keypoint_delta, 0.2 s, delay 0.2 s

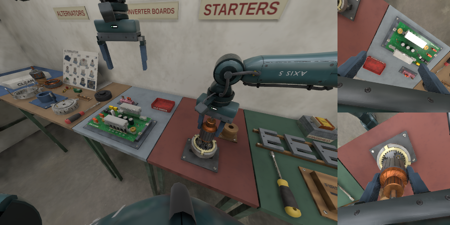R 142 300 272, 0 100 0, -82 1 57, 54. L -141 120 396, 0 100 0, -100 0 8, 110. Base. Camera 463, 0 64 77, 100 0 0

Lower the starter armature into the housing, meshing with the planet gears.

R500506499493501507508500496 L500500500
